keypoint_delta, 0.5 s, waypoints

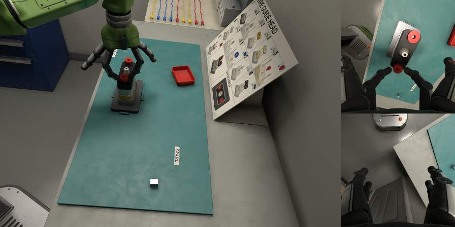R -164 389 -5, 0 100 0, 50 0 87, 126, tips 18 -74 147, 18 74 147, -18 74 147, -18 -74 147. L -95 434 511, -1 100 -1, 94 1 33, 126, tips 18 99 131, 18 -103 129, -18 -23 147, -18 22 147. Base. Camera 580, 8 77 64, 99 -11 0

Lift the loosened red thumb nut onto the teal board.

R500500500 L520502493458499343542501661i500499499m500500500r500500500 B500500500
